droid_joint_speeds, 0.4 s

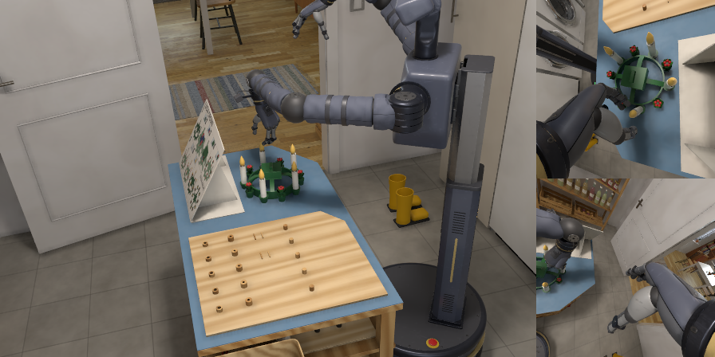R joints 125 45 -81 107 -89 97 -118, 481 -167 480, 0 0 -100, 100 0 0, 96, tips 15 -12 123, 21 106 124, 4 106 125, -13 107 122, -28 104 102. L joints 89 8 -92 56 95 -98 -154, 621 56 162, 41 -15 -90, 84 -33 44, 42, tips 15 -19 124, 24 -76 125, 7 -76 125, -10 -40 66, -21 -39 59. Torso joints 742. Base. Camera -154 1746 1161, 35 -77 -54, -93 -36 -8

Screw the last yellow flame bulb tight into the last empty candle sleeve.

[-0.01, 0.00, 0.00, 0.01, -0.01, -0.01, 0.01, 0.00, 0.000, 0.000, 0.000, 0.000, 0.000, 0.000, 0.000, 0.000, 0.000, 0.000, 0.000, 0.000, 0.000, 0.000, 0.000, 0.29, 0.22, 0.16, 0.45, 0.20, -0.29, 0.27, 0.48, 0.000, 0.000, 0.000, 0.000, 0.000, 0.000, 0.000, 0.000, 0.000, 0.000, 0.000, 0.000, 0.000, 0.000, 0.000, 0.005, 0.000, 0.000, 0.000]
